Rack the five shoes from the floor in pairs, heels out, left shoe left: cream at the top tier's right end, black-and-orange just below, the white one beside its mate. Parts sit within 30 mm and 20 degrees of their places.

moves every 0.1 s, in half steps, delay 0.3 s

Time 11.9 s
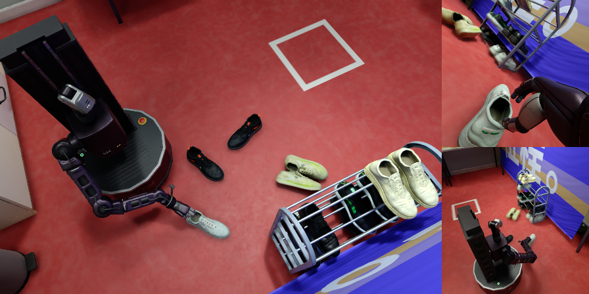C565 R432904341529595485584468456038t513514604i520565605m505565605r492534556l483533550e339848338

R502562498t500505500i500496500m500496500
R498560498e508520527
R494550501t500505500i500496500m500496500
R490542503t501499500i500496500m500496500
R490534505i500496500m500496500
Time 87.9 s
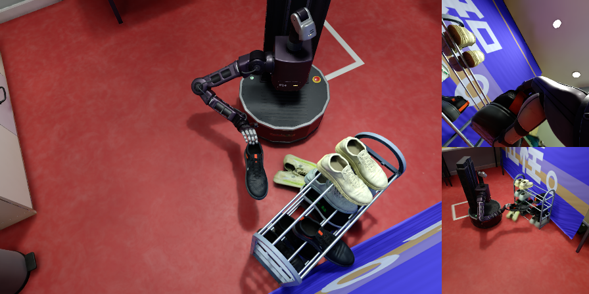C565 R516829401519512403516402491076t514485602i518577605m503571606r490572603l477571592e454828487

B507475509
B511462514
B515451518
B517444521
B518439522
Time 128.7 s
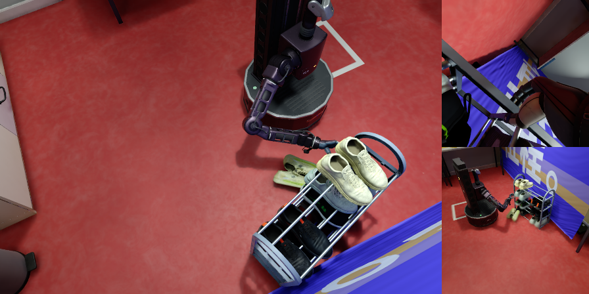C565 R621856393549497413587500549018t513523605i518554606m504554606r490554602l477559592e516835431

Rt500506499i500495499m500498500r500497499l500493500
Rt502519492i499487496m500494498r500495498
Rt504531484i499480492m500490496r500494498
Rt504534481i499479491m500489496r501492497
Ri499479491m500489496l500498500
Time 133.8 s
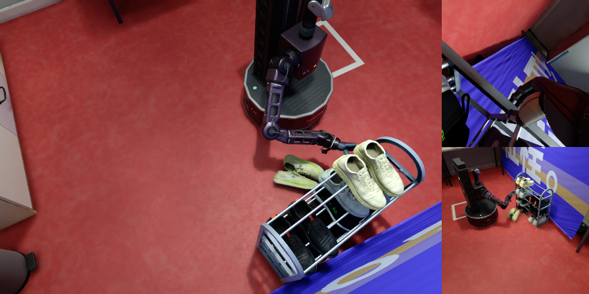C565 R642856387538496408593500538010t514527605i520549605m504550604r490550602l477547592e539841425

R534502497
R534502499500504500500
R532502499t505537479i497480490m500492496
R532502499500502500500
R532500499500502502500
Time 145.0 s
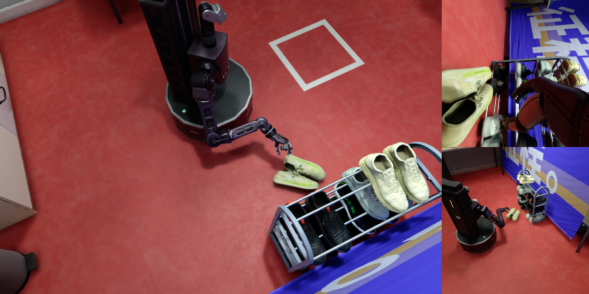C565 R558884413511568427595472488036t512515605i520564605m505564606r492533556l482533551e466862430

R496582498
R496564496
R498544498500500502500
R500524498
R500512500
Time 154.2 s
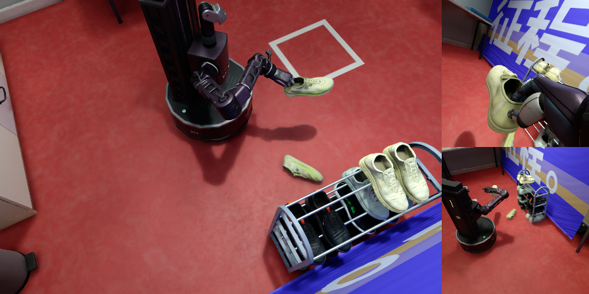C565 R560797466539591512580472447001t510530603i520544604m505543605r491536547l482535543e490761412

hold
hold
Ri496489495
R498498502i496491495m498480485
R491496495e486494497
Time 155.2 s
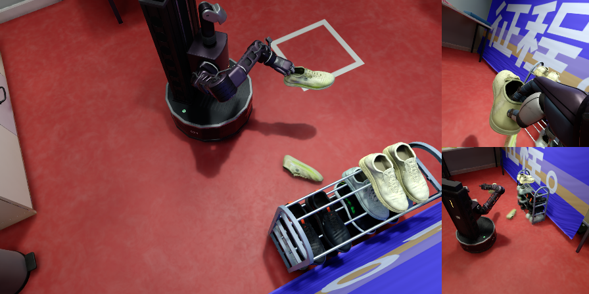C565 R559788471540591513580472446001t512530603i518545604m505542604r491536547l482535543e486745422

R429490428497492506500i499484492m499482487e407562446
R445492445497494506500e428552462
R465494465496496504500i498486493m499484488
R482496483i496490495
Ri496491496m498481486
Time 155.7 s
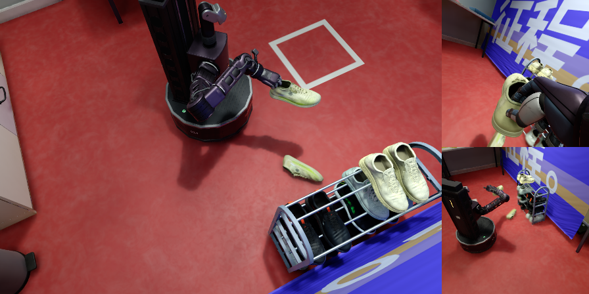C565 R542786453534593514585476452001t514529603i520545604m505540603r491536547l482535543e464755408

hold
Ri497486493
hold
B503501495
Ri497487494 B507504485
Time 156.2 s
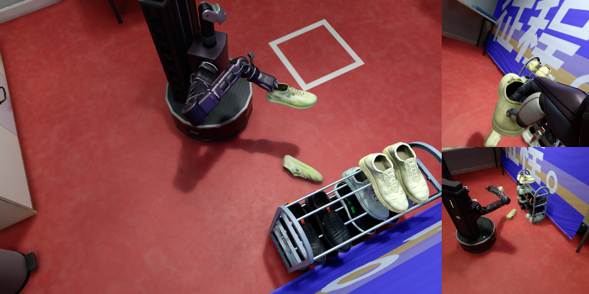C565 R538786450532594513586477453001t513530603i520545605m505541604r491536547l482535543e458760405

B514507473
B519510461
Rt502529485i494492496m498481485 B525512450
B529513442
B534515434
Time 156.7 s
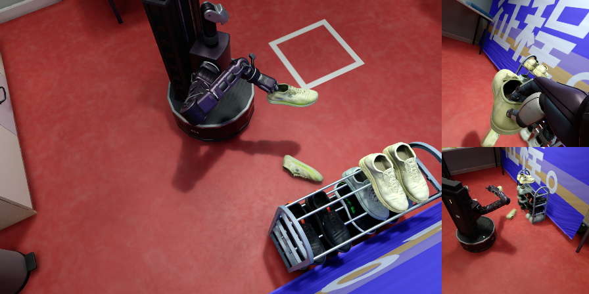C565 R539786446533594511583477449000t512530603i524543604m506542605r491536547l482535543e457759406

Rt504528486i496488494 B538517426
Ri497485493 B540518421
Ri498484492m498482486 B541518419
Ri500482491 B542518419
B542518418
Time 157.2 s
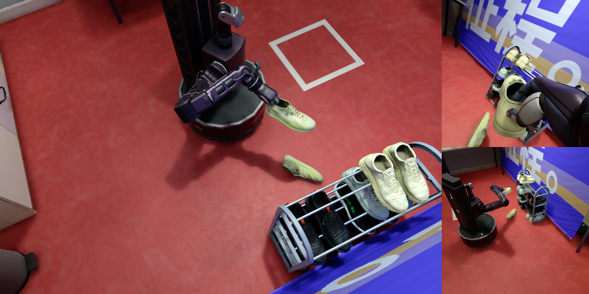C565 R539786430534594503569477431001t513530603i517546605m505541604r491536547l482535543e451760409

Rt500528486i498484492m498483487 B540517421
B538516425
B535516431
B532515438
B527512447
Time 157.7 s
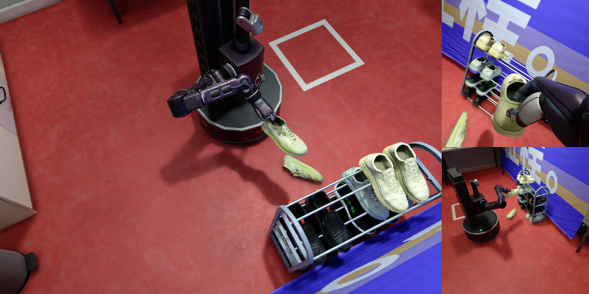C565 R534786409534594493546477414000t514530603i519545605m505541604r491536547l482535543e443760415

B522510457
B516508468
B510505479
hold
B501500498
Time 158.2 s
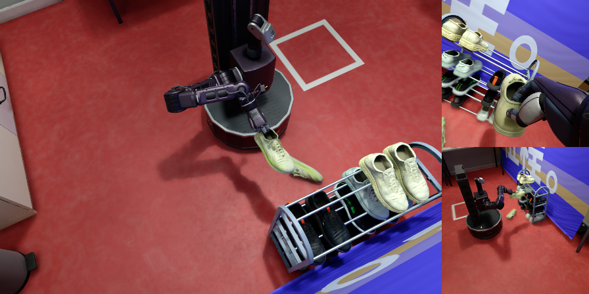C565 R527786397532594487529477407000t513530603i519545605m505541604r491536547l482535543e439760421

R500498502 B501500501
hold
hold
hold
R513496489493498495500
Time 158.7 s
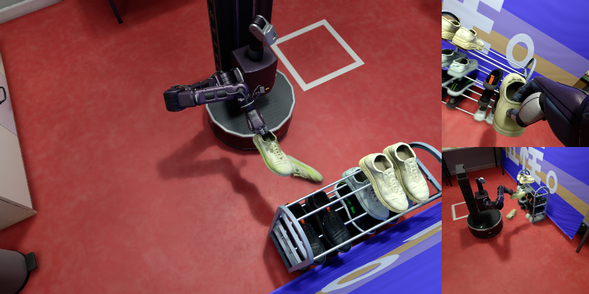C565 R526786395532594486526477406000t513530603i519545605m505541604r491536547l482535543e438760422

R526496474489494487500
R544494452484492479500
R556494433480490476500t499528485m498483487
R563496414482494480500e533508463
R562498402487496487500e547502460
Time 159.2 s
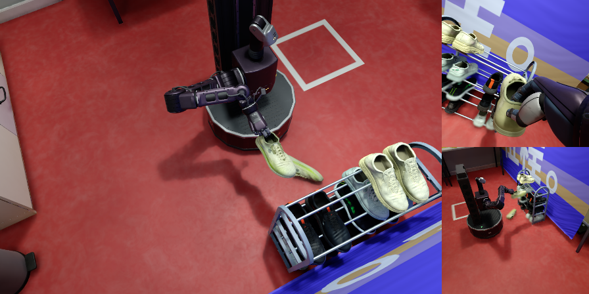C565 R529785392536592483527473408000t513530603i519545605m505541604r491536547l482535543e439760420

R559500392493500493500e557496459
R556500389e563498458
R552500389496502496500e565498462
R547502393496504498500
R539502398
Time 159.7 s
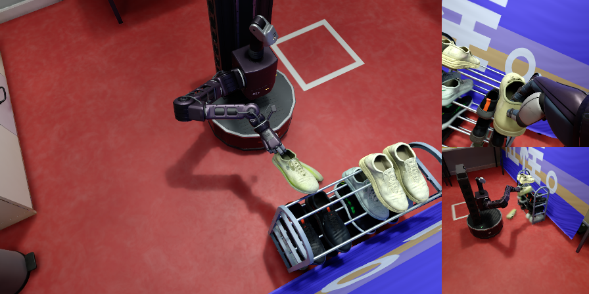C565 R543785370547585477527462412000t513530603i519545605m505541604r491536547l482535543e448762412

R533500401498504498500
R527498403498504498500e560506475
R524498408498504500500
R519498426498504500500
R513498447
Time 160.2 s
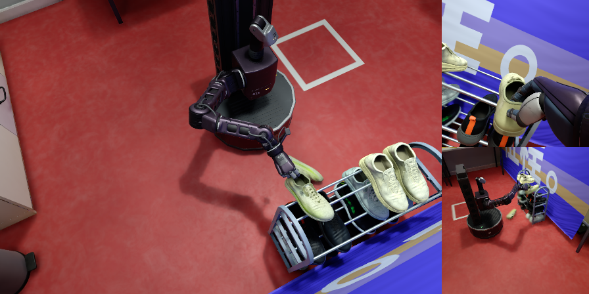C565 R553786345547585476525461411000t513530603i519545605m505541604r491536547l482535543e463762403

R507496469
R505496484
hold
R502496500
hold
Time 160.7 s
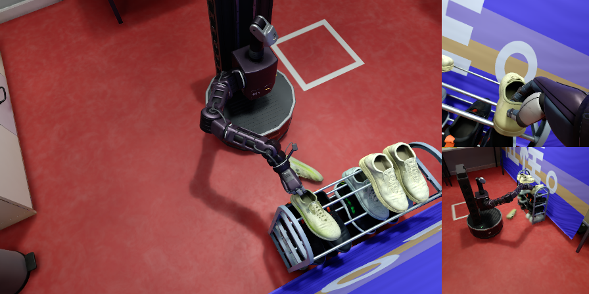C565 R557787331546585475523462411001t513530603i519545605m505541604r491536547l482535543e474764399

hold
R499498490502504498500
R500498476506508495500
R501498468510510495500t500527486
R501498468510510495500
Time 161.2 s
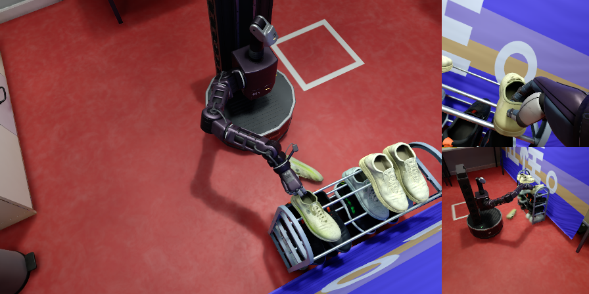C565 R557787331546585475523461411000t513530603i519545605m505541604r491536547l482535543e474764399

R500498476508508497500
R501500484506504499500
R501500492506502501500
R501500494506500503500
R502500496506500503500
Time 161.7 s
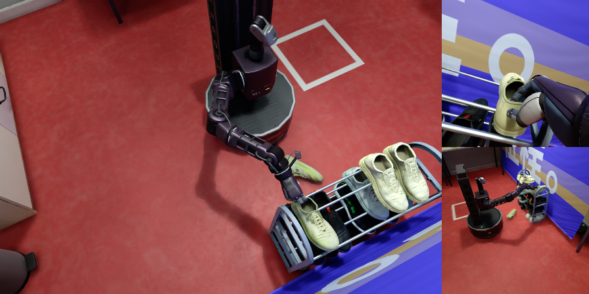C565 R557787324547586479516469406000t513530603i519545605m505541604r491536547l482535543e480766397

R502500496506500503500
R502498496506500503500
R502500496506500503500
hold
hold
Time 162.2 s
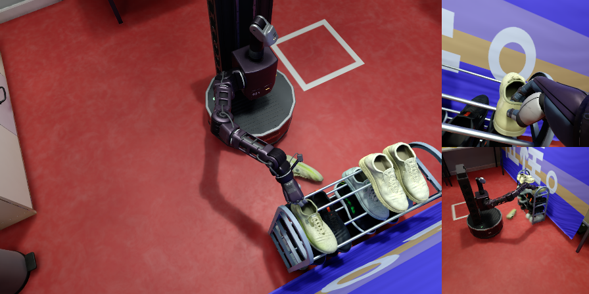C565 R557788323545588485516475404000t513530603i519545605m505541604r491536547l482535543e484767396

hold
R500498502502500502500t498520491i498488494m499487491
R500496502t499507498i500496499m500495498
R502494502500500500500t500499500i500501500m500501500
Rt500497500i500503500m500503500
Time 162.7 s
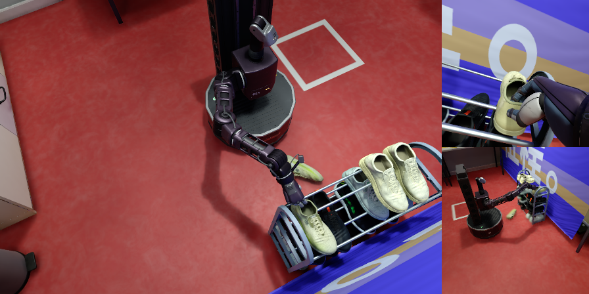C565 R557788322544589487516478404000t513530603i519545605m505541604r491536547l482535543e486768396

Rt499495500i500504500m500505500
R500494502498500500500t498483500i500514499m500519500r500500503l500499503
R502476500492500497500t497481500i501518499m500520500r500499503
R502456498486500495500t498487500m500516500r500498506l501498505e495480509
R500440502481500492500t500498500i501506500r500500504l500500503
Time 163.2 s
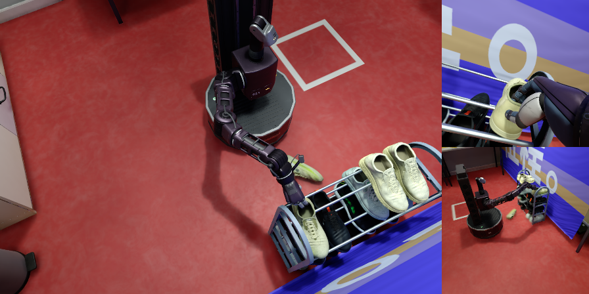C565 R557787322543589488516479404009t514526603i519550605m505545604r491536547l482535543e486767396

R495438512479500492500t500503501i500499501m500502501r500500503l500500503
R481452540481500492500r500500502l500500501
R470468567483500493500t500502501r500500502l501500501
R460482590487500493500i500499500l501500501e401472535
R460496594489500493500t500494500i500506500m500506500r500500501e405482537
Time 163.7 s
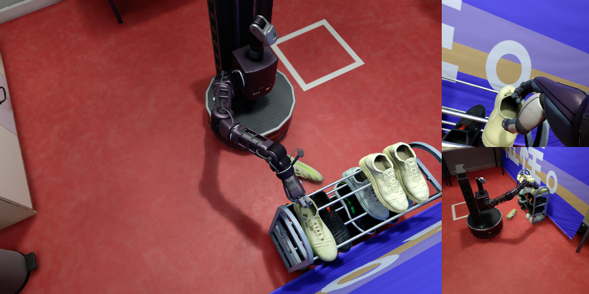C565 R557777323548585477515466407039t512513604i520565605m505564605r491535553l481534548e484763398

R464528588493498495500t500489500i500512500m500512500
R472564571500498496500i500511500
R482598550506498495500r500499501l500499501
R491616531510498495500
R494628521510498497500e478558482
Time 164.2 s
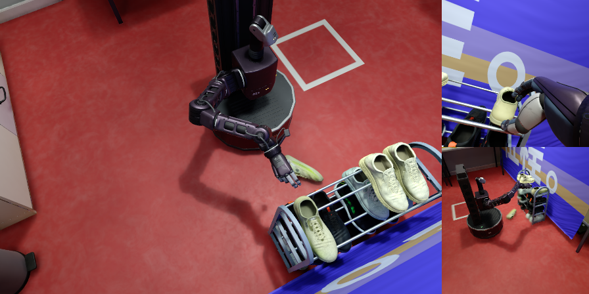C565 R548776342552579469513457411052t512508605i520572606m505572606r491534555l482533549e463759405

R496626518510498497500e484556483
R496626520510498497500e486558483
R496626520512498497500
R496624518512498497500
R496626518512498497500
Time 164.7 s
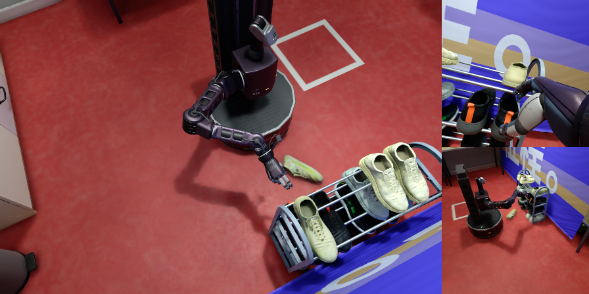C565 R546804349556579475513462408060t512503605i520576605m505576605r491534556l482532550e455771402

R496626518510498497500e497570488
R496624518510498497500e503568490
R496626518510498497500e505568491
R496624518510498497500
R496620518510498497500
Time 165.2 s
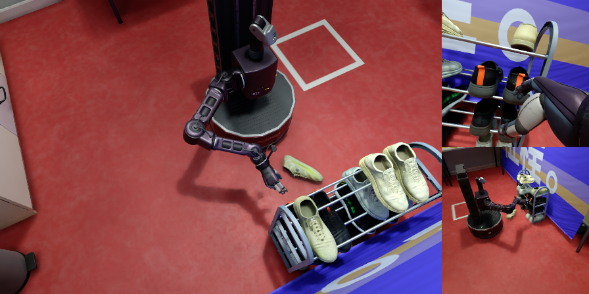C565 R545834353558580483513470406060t512503605i520576605m505576605r491534556l482532550e453787399

R496610518510498497500
R497588514508498497500
R499564510e506538501
R501534506e506518499
hold
